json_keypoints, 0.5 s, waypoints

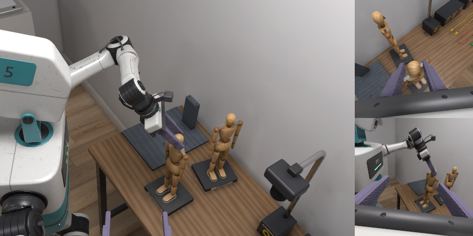R 335 -264 444, 6 98 -21, 100 -6 -3, 128. L 497 68 341, 61 -5 -79, -8 -100 0, 47. Base. Camera 270 -758 1346, 17 67 -73, 99 -13 11
{"right": {"points": [328.1, -381.4, 468.9, 261.0, -259.6, 445.9, 408.7, -269.0, 441.8]}, "left": {"points": [424.1, 74.1, 435.8, 494.5, 35.1, 340.8, 499.9, 101.5, 340.9]}, "base": [0.0, 0.0, 0.000]}

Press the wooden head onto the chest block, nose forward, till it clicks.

{"right": {"points": [328.0, -381.2, 469.0, 260.9, -259.4, 446.1, 408.6, -268.8, 442.0]}, "left": {"points": [396.6, 76.7, 456.2, 465.2, 17.6, 361.1, 473.8, 123.9, 361.0]}, "base": [-0.3, 0.0, 0.000]}
